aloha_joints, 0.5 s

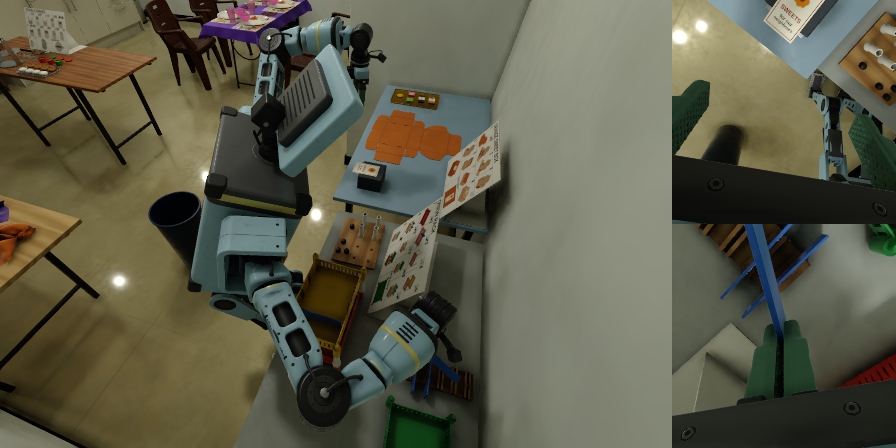R joints 100 74 -81 109 -97 86 -90, 454 -420 201, 5 -1 -100, -83 -56 -3, 3. L joints 13 125 25 97 126 -96 20, 412 434 482, 0 0 -100, 0 -100 0, 110. Torso joints 432. Base. Camera 179 -705 1070, 8 65 -75, 99 -13 0
[0.232, 2.181, 0.442, 1.697, 2.197, -1.678, 0.357, 1.00, 1.750, 1.298, -1.410, 1.897, -1.693, 1.494, -1.568, 0.02, 0.432, 0.000, 0.000, 0.000]

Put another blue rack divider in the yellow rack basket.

[0.232, 2.182, 0.442, 1.697, 2.197, -1.678, 0.356, 1.00, 1.792, 1.437, -1.348, 2.145, -1.619, 1.591, -1.811, 0.00, 0.432, 0.000, 0.000, 0.000]
